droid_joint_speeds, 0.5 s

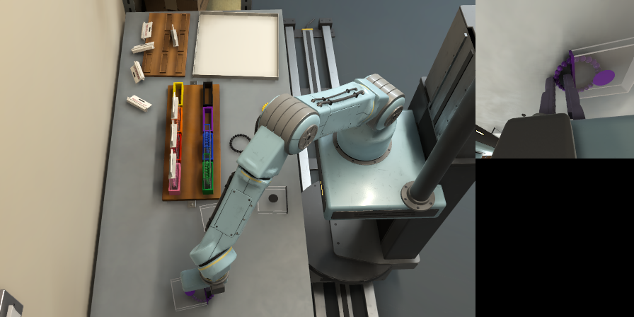R joints -40 52 7 87 -21 47 -63, 482 407 16, 1 1 -100, 98 20 1, 13. Torso joints 493. Base. Camera 442 833 1281, -2 -53 -85, -100 3 0

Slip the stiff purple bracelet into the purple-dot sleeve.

[-0.51, -0.17, -0.55, 0.47, -0.08, -0.92, 0.80, 0.82, 0.000, 0.000, 0.000, 0.000]
